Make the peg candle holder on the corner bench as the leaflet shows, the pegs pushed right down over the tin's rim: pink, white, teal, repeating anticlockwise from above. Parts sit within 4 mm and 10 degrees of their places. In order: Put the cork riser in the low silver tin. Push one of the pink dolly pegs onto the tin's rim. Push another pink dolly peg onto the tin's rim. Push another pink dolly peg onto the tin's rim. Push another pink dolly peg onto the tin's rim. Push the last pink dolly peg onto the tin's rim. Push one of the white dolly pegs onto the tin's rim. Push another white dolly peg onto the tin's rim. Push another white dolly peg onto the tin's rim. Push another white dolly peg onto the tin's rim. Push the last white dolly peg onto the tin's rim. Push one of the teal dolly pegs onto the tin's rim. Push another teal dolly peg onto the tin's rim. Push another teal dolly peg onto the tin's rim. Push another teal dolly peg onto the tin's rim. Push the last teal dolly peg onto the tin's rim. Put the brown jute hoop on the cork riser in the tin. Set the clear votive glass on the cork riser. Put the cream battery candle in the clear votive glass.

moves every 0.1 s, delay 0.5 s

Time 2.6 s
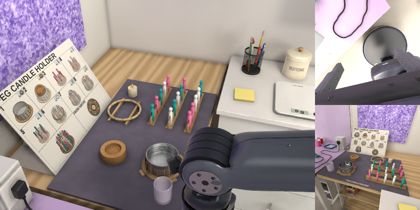C536 R516633321500600500570500572110e591540298

hold
B502498500
B508493500
B516486500
B524479500
R500500502 B531472500
B537467500
B542463500
B546459500
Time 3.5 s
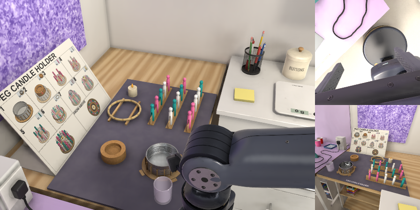C536 R516633325500600500570500572110e591540303

B548457499
B550455499
B551455500
B550456500
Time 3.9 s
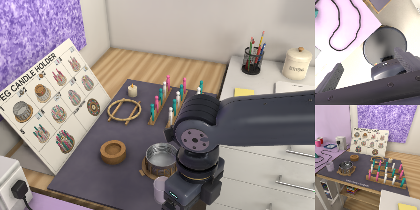C536 R514633350500600500570500572110e589540324

B546459500
B542462500
B538467500
B532472500
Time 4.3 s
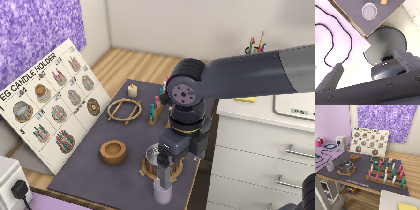C536 R512633375500600500570500572110e587540352

B525478500
B517485500
B509492500
hold
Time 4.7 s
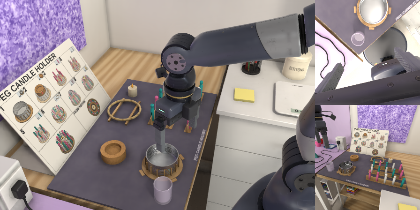C536 R510633401500600500570500572110e585540377

hold
hold
hold
R501500501
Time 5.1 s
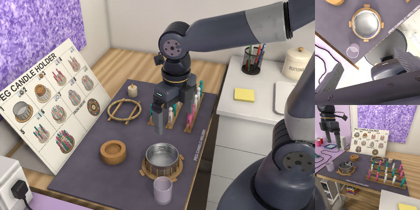C536 R509633411500600500570500572110e584540388

hold
hold
R495503503500502500460
R487506506500504500460
R476512512500507500460
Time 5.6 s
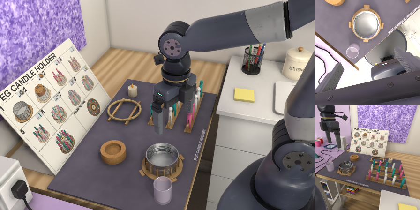C536 R510633411500600500570500572110e584540388

R467517516500510500460
R462520518500511500460
R460521519500512501460
R460522519500511501460
R460523518500510501460
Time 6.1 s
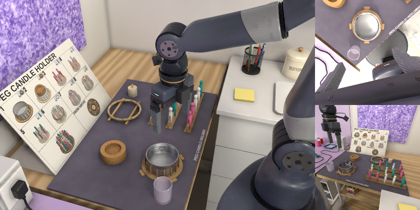C536 R506635413500600500573500569093e577540390

R462525518500509501460
R462526518501509501465
R463527518501509501500
R466529516500508501500
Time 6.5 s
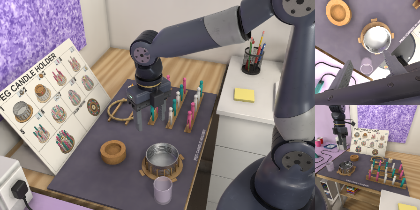C536 R489644420501600500583500555057e557545398

R474535513500508501500
R484537508500508501500
R493530504500506500500
R498519501500504500500
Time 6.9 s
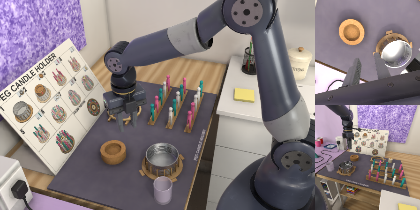C536 R470657429500600500591500542017e539554405

R500509500
hold
hold
hold
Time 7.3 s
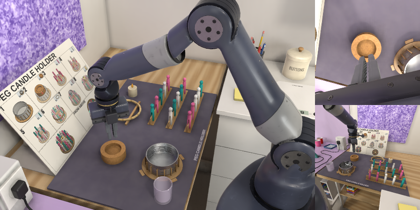C536 R462671432500600500595500532007e527564409

hold
R502499500
R503498500
hold
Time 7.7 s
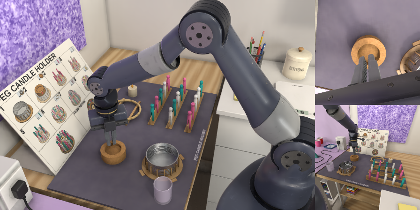C536 R461675432500600500595500530007e526565410

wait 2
R501506499
R501513499501500501500
R502517500
R502516500
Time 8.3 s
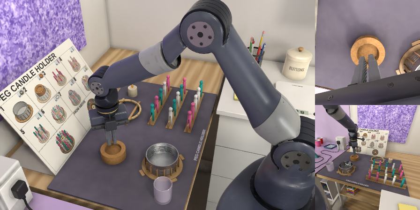C536 R462675432500600500595500530007e526564410

R501510500
R501505500
hold
hold
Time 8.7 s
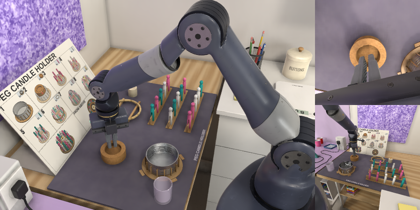C536 R462680432500600501595500530007e524566410

hold
R501500500500500500535
R501501500
hold
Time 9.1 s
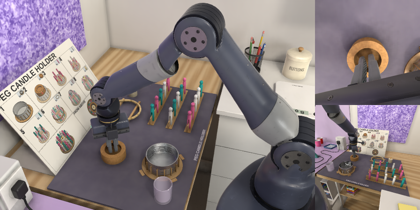C536 R462683432500600501595500530007e523567411

hold
hold
hold
hold
R501498500
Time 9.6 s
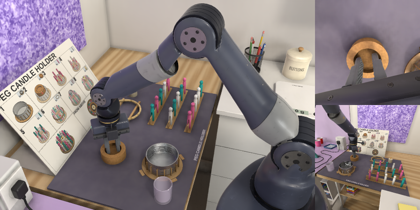C536 R462683432500600501595500530030e523568411

R501493500
R501486500
R502473500500503501500
R505464499500506500500
R517465496500508500500
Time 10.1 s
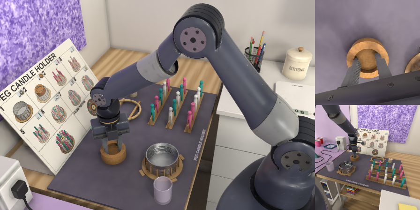C536 R462683432500600501595500530033e523568411

R530474493500508500500
R542486490500508500500
R547495488499507500500
R549500487499507500500
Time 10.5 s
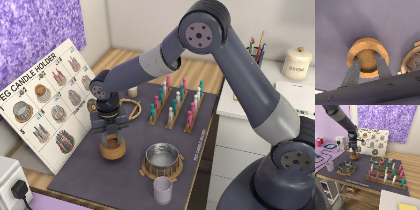C536 R462673432500600501597500525033e528563409

R548500488500507500500
R546500489500507499500
R542501490500507499500
R530504492500505500500
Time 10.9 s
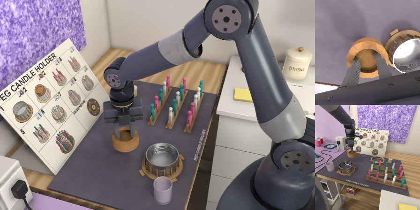C536 R478666428499600500599501514033e541553405

R517506495500503500500
R507504498
R503501500
hold
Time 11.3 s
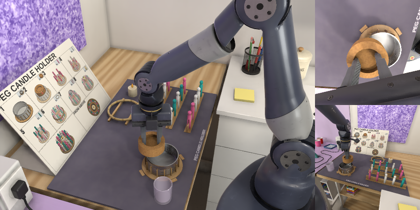C536 R500666423499600501600501502033e554546401

hold
hold
hold
R500500500
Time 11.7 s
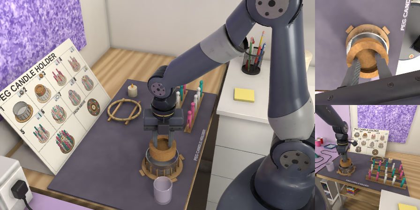C536 R502668422499600501600501501033e556545400

R500500501
R500500501
hold
hold
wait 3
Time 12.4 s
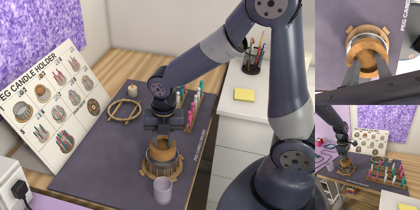C536 R502668423500600500600500501034e555546400

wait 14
R500504499
R500509499
R500515499
R500519500
R500523500
R501523500
R501517500
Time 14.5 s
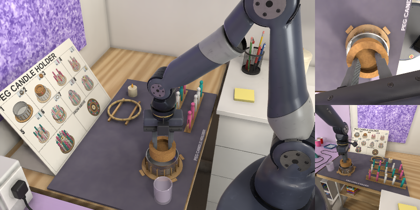C536 R502671422499600501600501501034e554546401

R500509500
R501503500
R501501500
hold
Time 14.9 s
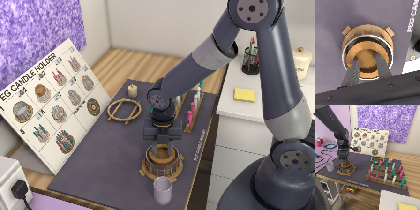C536 R502680422500600500600500501034e546550404

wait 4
R501501500500500500490
hold
hold
hold
R501496500
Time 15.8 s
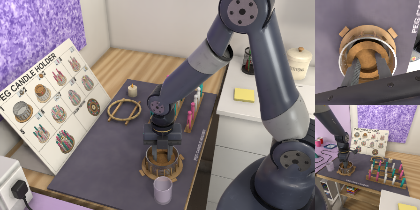C536 R502682422500600501600500501034e544551405

R501490500
R501480500
R501469501
R503463505500502501500
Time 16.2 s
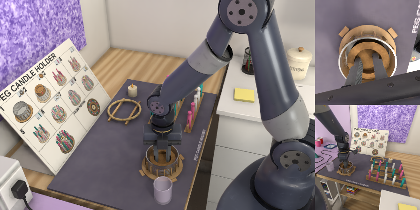C536 R502682422500600501600500501024e544551405

R507465511500504500500
R514474522499506500506
R521488534499507500500
R525498541500508500500
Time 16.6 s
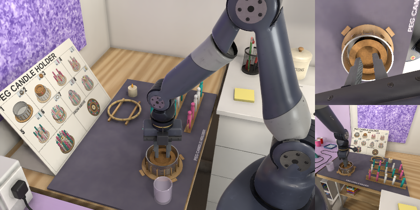C536 R502672422500600501600500500024e551547402

R526502543500508499500
R525502542500507499500
R525503543500508499500
R525505541501508500500
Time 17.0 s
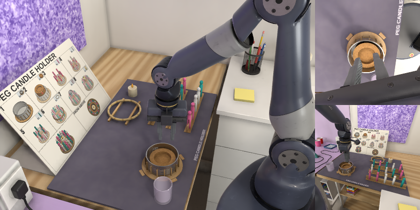C536 R507663431499600500600501492030e561544402

R524505540501508500500
R521504534501507499500
R514503523501505499500
R508502512
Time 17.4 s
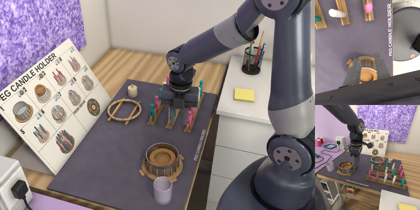C536 R519664452500600499598500479030e563545409

R503500505
hold
hold
R500504502
